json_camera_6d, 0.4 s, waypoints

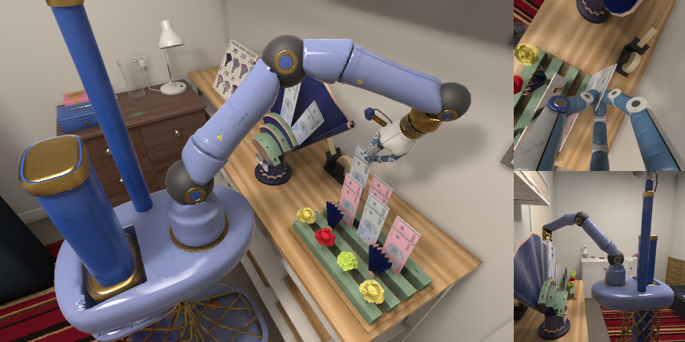R 316 -42 780, -22 37 90, 88 -32 35, 0, tips 0 -8 146, 6 4 146, -5 4 146. Base. Camera 754, -2 -76 -65
{"arm": {"position": [0.316, -0.042, 0.780], "rotation": [-0.413, -0.875, 0.254, 0.883, -0.315, 0.349], "gripper": 0.000, "thumb": [0.000, -0.008, 0.146], "index": [0.006, 0.004, 0.146], "middle": [-0.005, 0.004, 0.146]}, "base": [0.000, 0.000, 0.000]}

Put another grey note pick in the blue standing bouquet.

{"arm": {"position": [0.224, -0.107, 0.694], "rotation": [-0.670, -0.692, 0.270, 0.742, -0.623, 0.247], "gripper": 0.002, "thumb": [0.000, 0.005, 0.139], "index": [-0.008, -0.005, 0.136], "middle": [0.010, -0.006, 0.135]}, "base": [0.000, 0.000, 0.000]}
